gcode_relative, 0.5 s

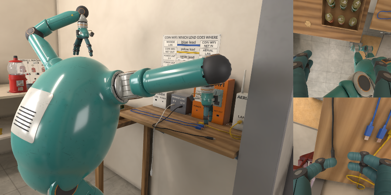R 388 -438 887, 7 -8 -99, 96 27 4, 20, tips 0 -19 130, 12 18 130, -12 18 130. L 276 333 1167, 0 0 -100, 0 -100 0, 126, tips 0 75 145, 12 -74 147, -12 -74 147. Base. Camera -534 -771 1209, 78 59 -22, 61 -79 4

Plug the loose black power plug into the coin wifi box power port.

T1 G91 G1 X-16.0 Y-24.7 Z-5.5 A0.1 B-0.2 C-2.6 S20.2
